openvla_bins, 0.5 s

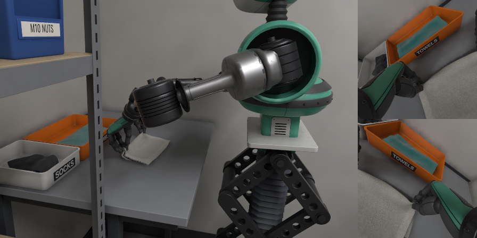R -162 49 1277, 4 99 16, -98 1 19, 0, tips 16 39 125, 22 53 126, 3 49 126, -13 47 122, -28 49 109. L -208 104 1078, 9 93 37, 97 1 -25, 0, tips 16 -36 125, 22 -50 126, 5 -48 126, -12 -47 122, -28 -49 110. Base. Camera 470, 5 -96 -29

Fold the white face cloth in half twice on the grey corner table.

99 135 137 128 128 128 0 127 123 133 128 132 131 128 130 129 128 128 128 128 128 128 99 136 137 128 128 128 0 128 128 128 128 128 128 128 128 128 128 128 128 128 128 128 128 128 128
